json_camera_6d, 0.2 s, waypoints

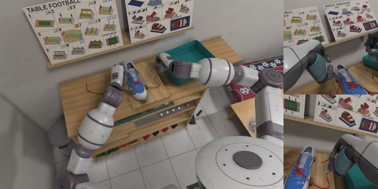R 92 -169 1116, -37 31 87, -8 -95 31, 0, tips 24 49 133, 28 64 135, 9 56 79. L -99 -122 1048, 21 -8 97, 23 97 3, 2, tips 24 -42 134, 27 -74 135, 8 -54 93. Base. Camera 1826, 0 -54 -84
{"right": {"position": [0.092, -0.169, 1.116], "rotation": [-0.924, -0.047, -0.378, -0.077, -0.949, 0.306], "gripper": 0.000, "thumb": [0.024, 0.049, 0.133], "index": [0.028, 0.064, 0.135], "middle": [0.009, 0.056, 0.079]}, "left": {"position": [-0.099, -0.122, 1.048], "rotation": [0.950, -0.220, -0.221, 0.232, 0.972, 0.032], "gripper": 0.002, "thumb": [0.024, -0.042, 0.134], "index": [0.027, -0.074, 0.135], "middle": [0.008, -0.054, 0.093]}, "base": [0.000, 0.000, 0.000]}

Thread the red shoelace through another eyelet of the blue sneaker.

{"right": {"position": [0.092, -0.169, 1.116], "rotation": [-0.924, -0.048, -0.378, -0.077, -0.949, 0.306], "gripper": 0.000, "thumb": [0.025, 0.058, 0.128], "index": [0.030, 0.054, 0.129], "middle": [0.009, 0.056, 0.079]}, "left": {"position": [-0.099, -0.122, 1.048], "rotation": [0.950, -0.219, -0.221, 0.232, 0.972, 0.032], "gripper": 0.002, "thumb": [0.036, -0.047, 0.136], "index": [0.025, -0.086, 0.141], "middle": [0.009, -0.054, 0.099]}, "base": [0.000, 0.000, 0.000]}
